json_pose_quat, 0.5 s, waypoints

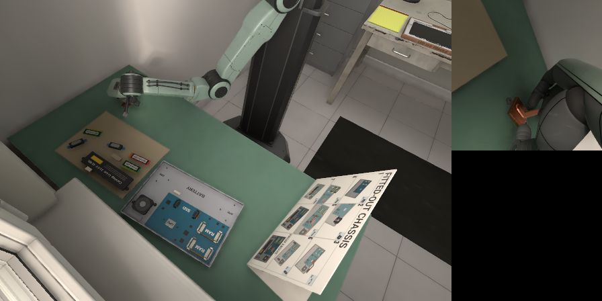R 483 -441 8, -45 -10 -89, 16 -99 3, 18, tips 23 30 129, 23 82 130, 8 53 90, -13 49 80. Base. Camera 991 291 836, -52 -24 -82, -51 86 7
{"arm": {"position": [0.483, -0.441, 0.008], "rotation": [0.033, 0.969, 0.074, -0.233], "gripper": 0.018, "thumb": [0.023, 0.030, 0.129], "index": [0.023, 0.082, 0.130], "middle": [0.008, 0.053, 0.090], "ring": [-0.013, 0.049, 0.080]}, "base": [0.000, 0.000, 0.000]}

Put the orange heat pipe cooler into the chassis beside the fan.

{"arm": {"position": [0.483, -0.441, 0.001], "rotation": [0.034, 0.969, 0.075, -0.232], "gripper": 0.013, "thumb": [0.022, 0.035, 0.128], "index": [0.024, 0.077, 0.130], "middle": [0.008, 0.053, 0.089]}}
